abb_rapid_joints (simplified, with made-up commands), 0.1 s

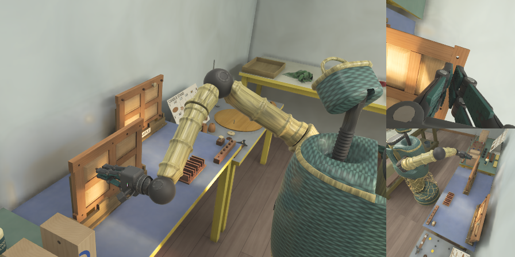R joints 118 -6 66 103 33 94 31, 744 286 295, 100 -2 -9, 9 0 100, 6. Torso joints 528. Base. Camera 87 1049 995, 36 -81 -46, -89 -45 8
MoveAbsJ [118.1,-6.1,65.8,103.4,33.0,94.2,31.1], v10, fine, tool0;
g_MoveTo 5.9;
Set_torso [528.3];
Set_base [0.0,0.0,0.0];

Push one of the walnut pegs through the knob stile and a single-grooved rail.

MoveAbsJ [117.5,-8.7,63.4,97.9,29.0,92.4,31.3], v300, fine, tool0;
g_MoveTo 0.1;
